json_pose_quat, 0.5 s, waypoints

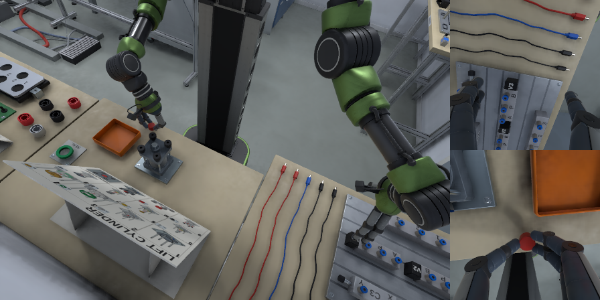R 351 -115 35, -1 -5 -100, -11 -99 5, 16, tips 0 -16 144, 12 17 146, -12 17 146. L 442 594 140, 0 0 -100, -100 0 0, 126, tips 0 75 145, 12 -74 147, -12 -74 147. Base. Camera 807 267 726, -56 -12 -82, -35 93 10
{"right": {"position": [0.351, -0.115, 0.035], "rotation": [0.027, 0.998, -0.053, -0.002], "gripper": 0.016, "thumb": [0.000, -0.016, 0.144], "index": [0.012, 0.017, 0.146], "middle": [-0.012, 0.017, 0.146]}, "left": {"position": [0.442, 0.594, 0.140], "rotation": [0.001, 0.707, -0.707, 0.000], "gripper": 0.126, "thumb": [0.000, 0.075, 0.145], "index": [0.012, -0.074, 0.147], "middle": [-0.012, -0.074, 0.147]}, "base": [0.000, 0.000, 0.000]}

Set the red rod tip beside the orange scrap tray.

{"right": {"position": [0.349, -0.117, 0.017], "rotation": [0.028, 0.998, -0.054, -0.001], "gripper": 0.001, "thumb": [0.000, 0.001, 0.137], "index": [0.012, 0.003, 0.141], "middle": [-0.012, 0.003, 0.141]}}
